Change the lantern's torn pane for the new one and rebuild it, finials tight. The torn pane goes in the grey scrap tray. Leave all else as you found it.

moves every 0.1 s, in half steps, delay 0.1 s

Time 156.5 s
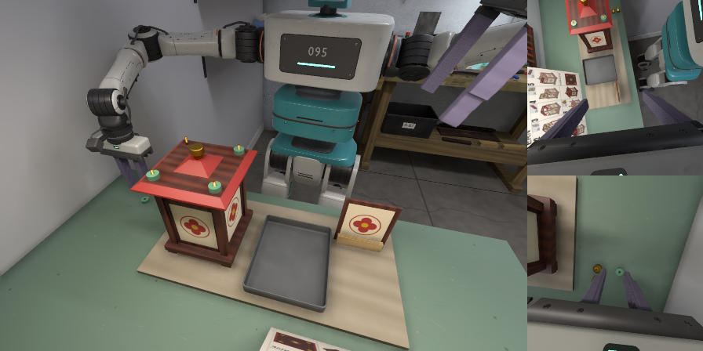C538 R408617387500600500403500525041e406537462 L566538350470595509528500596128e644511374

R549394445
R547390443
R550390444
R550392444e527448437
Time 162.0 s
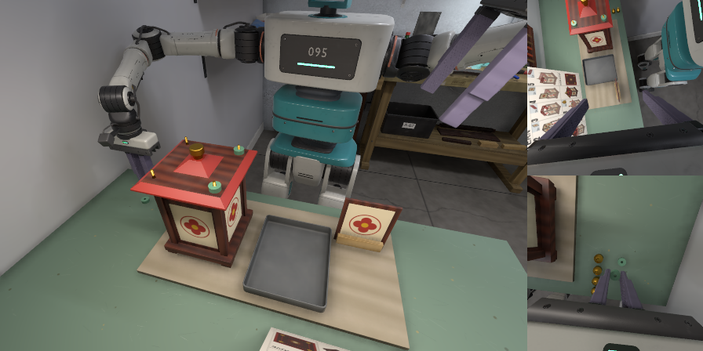C538 R406628400500600500403500525023e405540472 L566538350470595509528500596128e644511374

R491554512e500504500
R497534502
R500520500500500500515
R500508500
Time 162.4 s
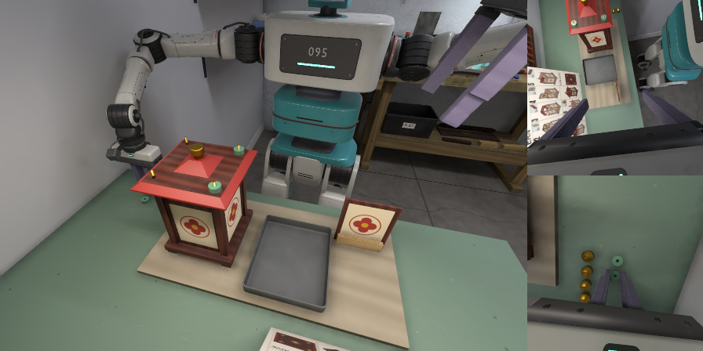C538 R405637402500600500403500525023e405541472 L566538350470595509528500596128e644511374

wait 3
R500500500
hold
hold
R500486500
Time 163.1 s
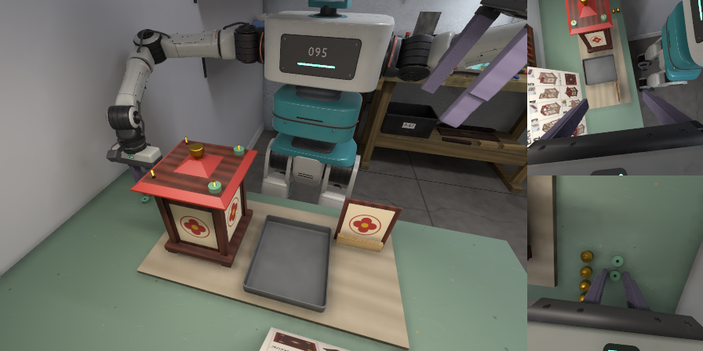C538 R405637402500600500403500525038e405542472 L566538350470595509528500596128e644511374

R502472499
R504452495
R511436491500500500503
R523422479
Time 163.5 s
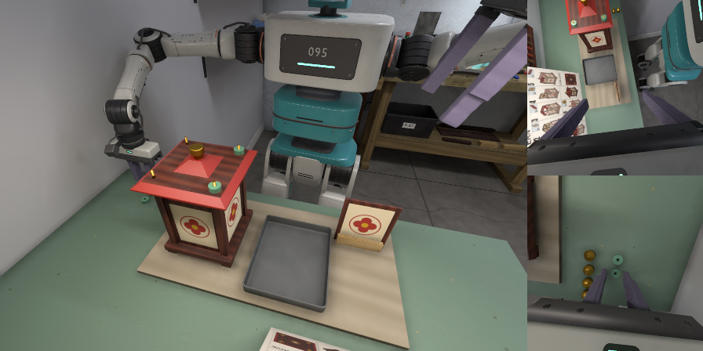C538 R406629401500600500403500525038e405540474 L566538350470595509528500596128e644511374

R535414469
R543404460
R547396458
R549392457e505464450
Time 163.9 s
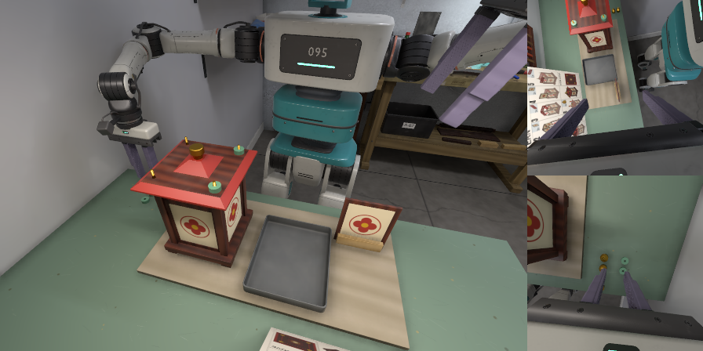C538 R412613395500600499403500525041e405537470 L566538350470595509528500596128e644511374

R550394456e508456448
R550394456
R550396456
R558402449
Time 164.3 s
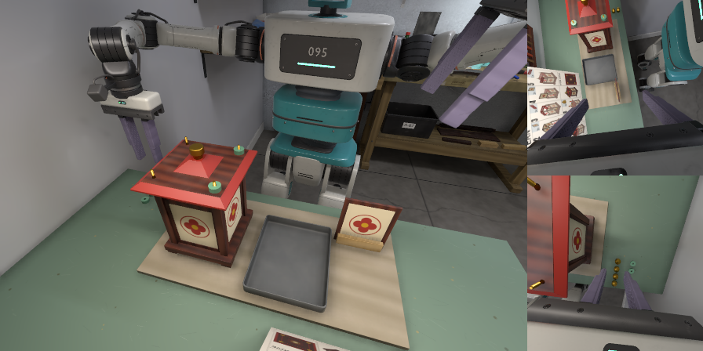C538 R423589386500600500403500525041e407528459 L566538350470595509528500596128e644511374

R565412442
R573428432
R581442425e551458411
R588456421e561458412
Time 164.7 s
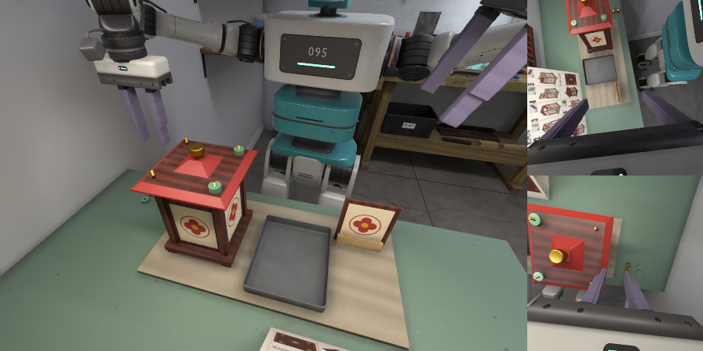C538 R439568371500600500403500525041e417516438 L566538350470595509528500596128e644511374

R590470420
R591486419
R591500419
R584512423
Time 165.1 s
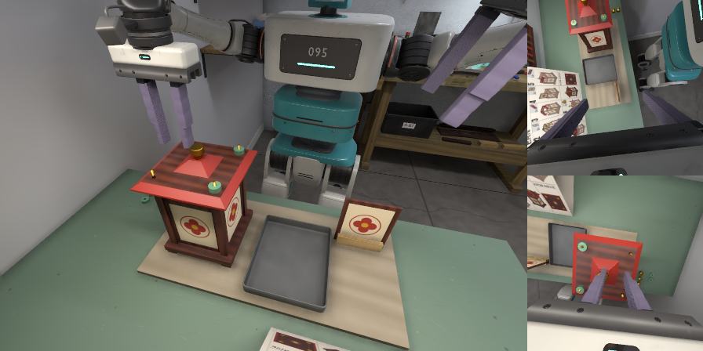C538 R459563354500600501403500525041e433512419 L566538350470595509528500596128e644511374

R572518433
R549516454
R527510475
R511506487
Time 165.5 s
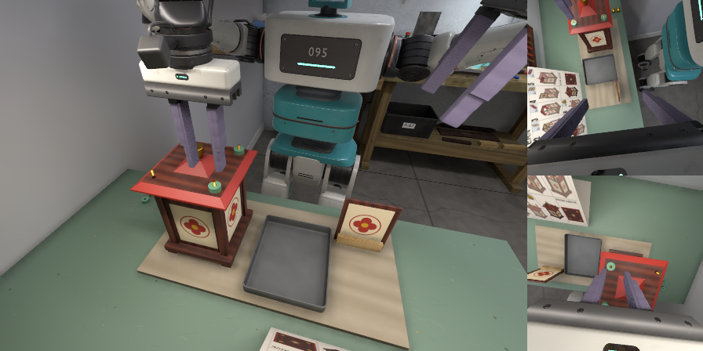C538 R473565342500600501403500525041e445513409 L566538350470595509528500596128e644511374

R505504492
hold
hold
hold
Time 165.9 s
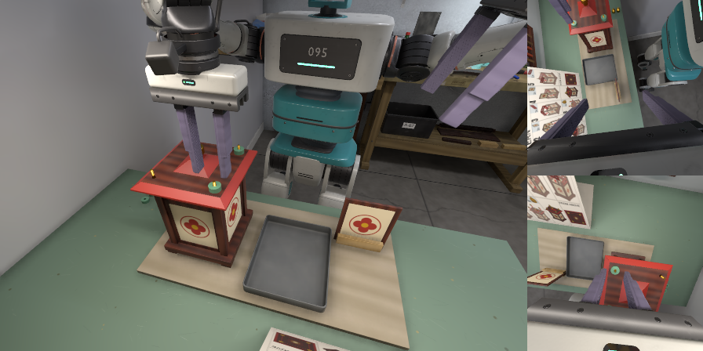C538 R474566340500600500403500525041e446513408 L566538350470595509528500596128e644511374

hold
hold
R500510500
R499520503500500500492
R499534503
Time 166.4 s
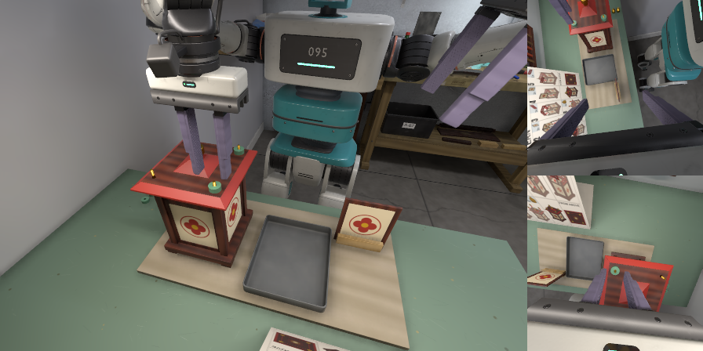C538 R474568341500600500403500525041e445514408 L566538350470595509528500596128e644511374

R500540500
R500534500
R500524500
R500512500
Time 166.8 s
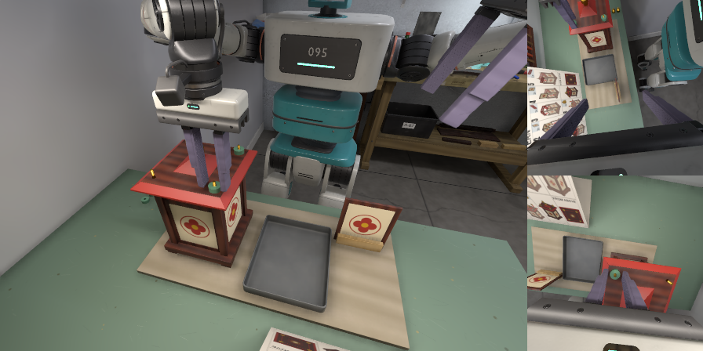C538 R474575341500600500403500525033e443517408 L566538350470595509528500596128e644511374

hold
hold
R500500500500500500484
hold
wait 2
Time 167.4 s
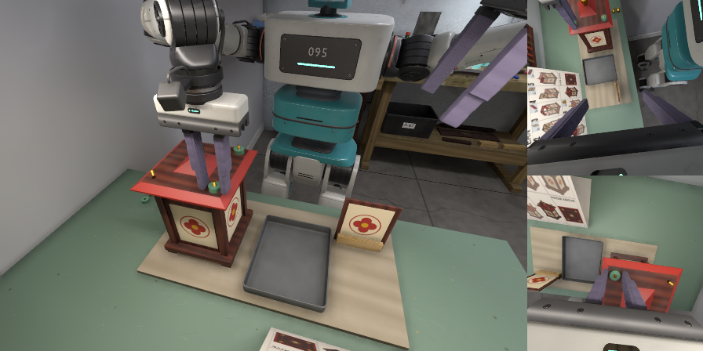C538 R474576341500600500403500525023e443518408 L566538350470595509528500596128e644511374

hold
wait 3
R500486500
R500472500
R498460501
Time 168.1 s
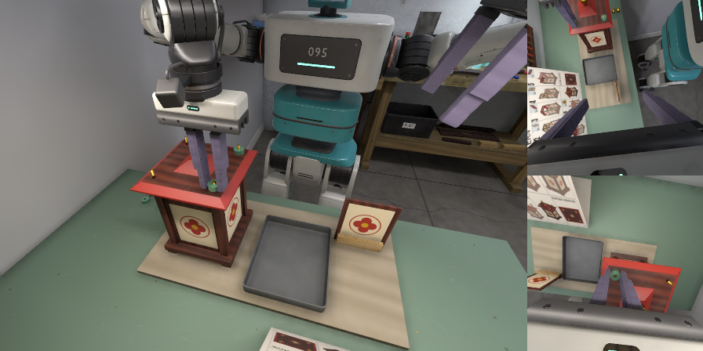C538 R474573341500600500403500525023e444516408 L566538350470595509528500596128e644511374

R494452506
R476454526
R455462549
R434478568
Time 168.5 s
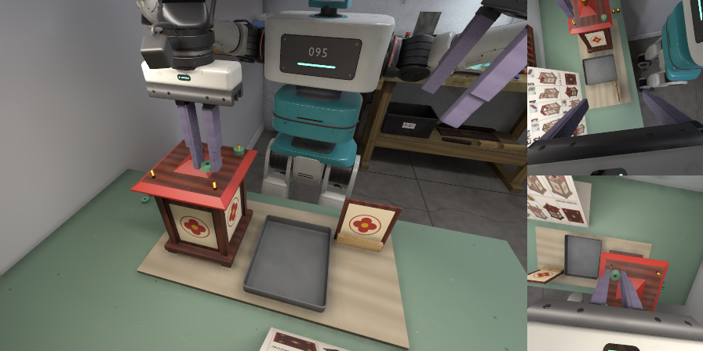C538 R471564344500600500403500525023e443513411 L566538350470595509528500596128e644511374

R421492583
R416506588
R414516589e426512589
R417528587
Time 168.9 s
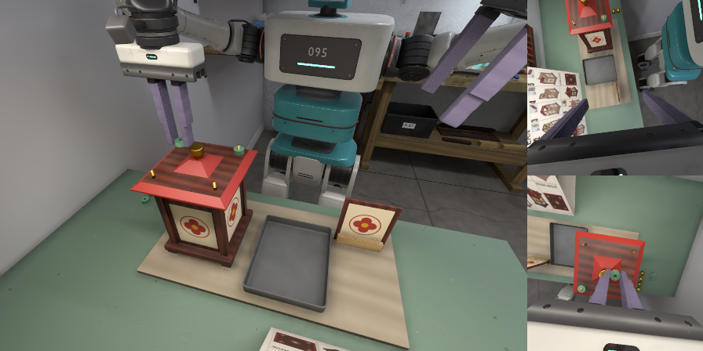C538 R454564362500600499403500525023e425513427 L566538350470595509528500596128e644511374

R421540585
R423554582
R427566577
R435580567
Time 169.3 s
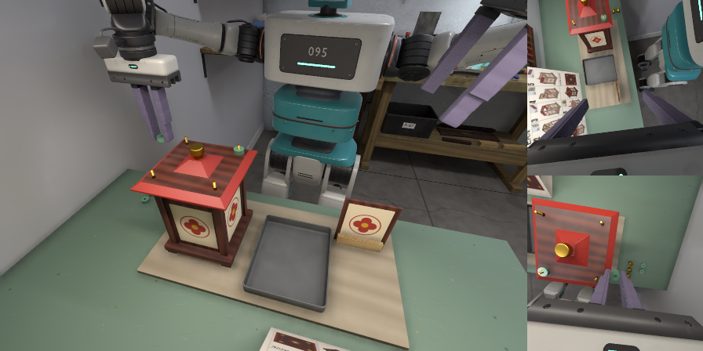C538 R434575382500600499403500525023e410522452 L566538350470595509528500596128e644511374

R442590559
R449598554
R451600551
R451602551
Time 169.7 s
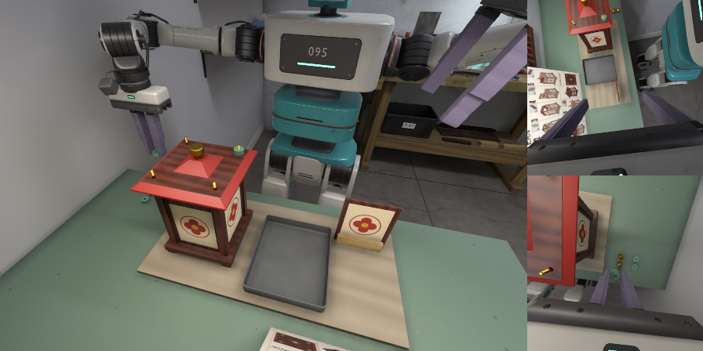C538 R424593393500600500403500525023e406530464 L566538350470595509528500596128e644511374

R453602550
R453600550
R453600550
R459598544
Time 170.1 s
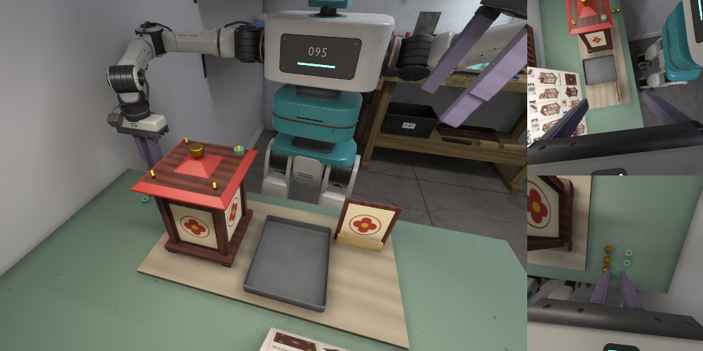C538 R412619405500600500403500525023e406539479 L566538350470595509528500596128e644511374

R468590536
R480570521e500506504
R491550508e498502492
R498532501
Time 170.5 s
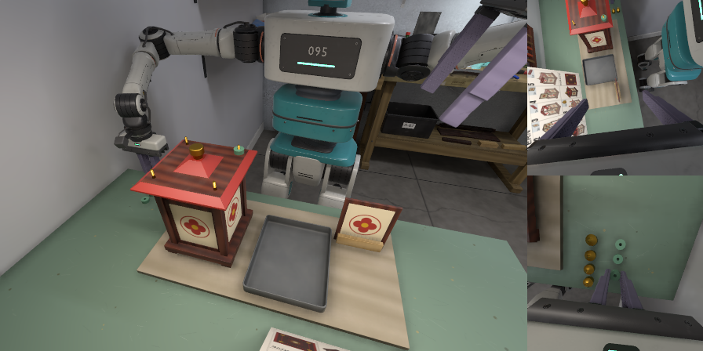C538 R407635410500600500403500525023e406541481 L566538350470595509528500596128e644510374

R500520500500500500515
hold
R500502500
hold
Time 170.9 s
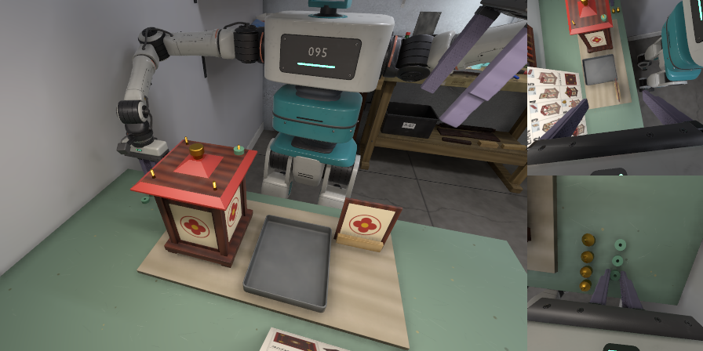C538 R407637410500600500403500525031e406541480 L566538350470595509528500596128e644511374

hold
hold
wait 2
R500486500
R500470500500500500503
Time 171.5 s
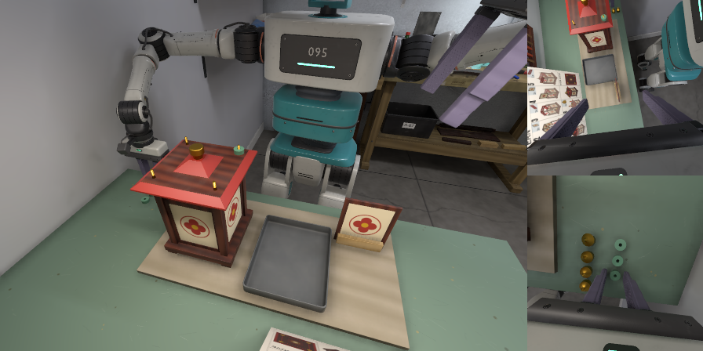C538 R407636410500600500403500525038e406541480 L566538350470595509528500596128e644511374

R505450497
R515434493
R528418485
R542408477500500500503
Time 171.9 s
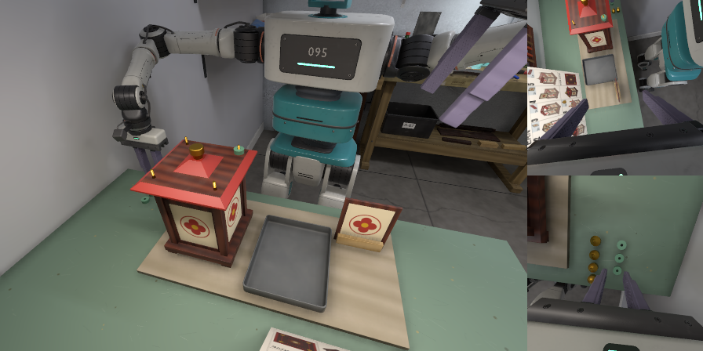C538 R411622409500600500403500525041e406539482 L566538350470595509528500596128e644511374

R553398472
R556390473
R558388472e499466456
R557388470e501458451
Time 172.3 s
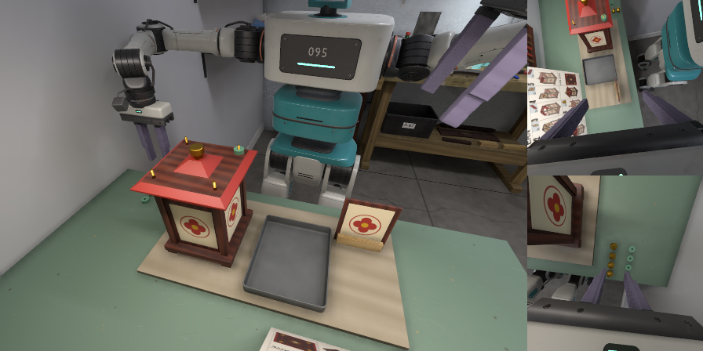C538 R422599403500600499403500525041e406534476 L566538350470595509528500596128e644511374

R559388469
R562392467
R575408462
R591428454
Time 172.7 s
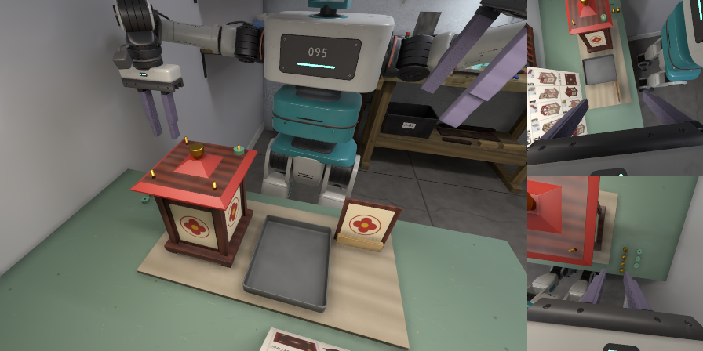C538 R437576396500600500403500525041e407525463 L566538350470595509528500596128e644511374

R605452446e530450407
R610472443
R615484442
R615490442
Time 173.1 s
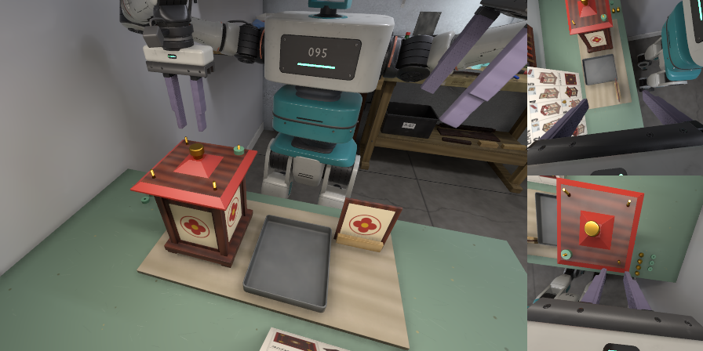C538 R460568384500600500403499525041e416515442 L566538350470595509528500596128e644511374

R605492446
R593492453
R565494468e542480454
R537498480
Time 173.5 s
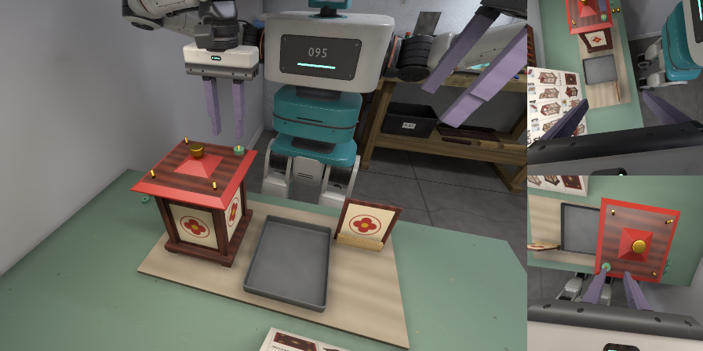C538 R480566374499600501403499525041e427510426 L566538350470595509528500596128e644511374

R517500490
R507500496
hold
hold
